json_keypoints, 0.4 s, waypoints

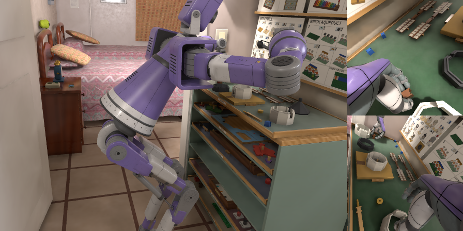R 460 -159 976, 1 0 -100, 71 71 0, 51, tips 15 14 125, 24 80 125, 6 80 125, -10 40 66. L 533 456 844, -39 -6 -92, -85 41 34, 23, tips 15 -28 124, 23 -66 125, 6 -66 125, -10 -40 66. Base. Camera -306 -1131 1235, 30 89 -35, 95 -30 5
{"right": {"points": [459.3, -158.8, 1095.9, 434.9, -184.0, 975.7, 485.4, -133.8, 976.0], "thumb": [15.2, 13.6, 124.6], "index": [23.5, 79.9, 125.4], "middle": [6.4, 79.6, 125.2], "ring": [-9.9, 40.3, 65.9]}, "left": {"points": [579.5, 463.1, 954.1, 514.3, 465.2, 851.1, 550.9, 447.4, 836.6], "thumb": [14.8, -27.6, 124.2], "index": [23.5, -65.6, 125.3], "middle": [6.3, -66.2, 125.5], "ring": [-9.9, -40.3, 66.0]}, "base": [0.0, 0.0, 0.000]}

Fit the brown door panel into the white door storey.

{"right": {"points": [459.3, -158.8, 1095.9, 434.9, -184.1, 975.8, 485.4, -133.8, 976.1], "thumb": [15.2, 13.8, 124.5], "index": [23.5, 80.0, 125.4], "middle": [6.3, 79.4, 125.2], "ring": [-9.9, 40.4, 65.6]}, "left": {"points": [579.7, 463.3, 953.8, 518.3, 463.5, 849.3, 547.2, 449.5, 837.8], "thumb": [14.8, -31.6, 124.2], "index": [23.5, -60.6, 125.3], "middle": [6.3, -61.2, 125.5], "ring": [-9.9, -41.0, 66.0]}, "base": [-0.1, 0.0, 0.000]}
